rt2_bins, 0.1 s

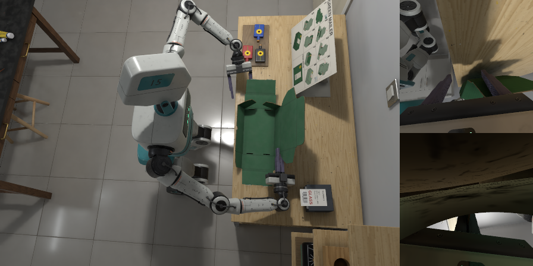R 567 -79 61, -4 100 -4, -95 -3 30, 2. L 378 229 34, 16 -80 -58, 98 19 2, 92. Base. Camera 391 -502 1606, -13 30 -94, 99 8 -11

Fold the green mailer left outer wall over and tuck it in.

0 127 129 127 122 122 126 255 128 119 131 125 123 134 65 128 128 128
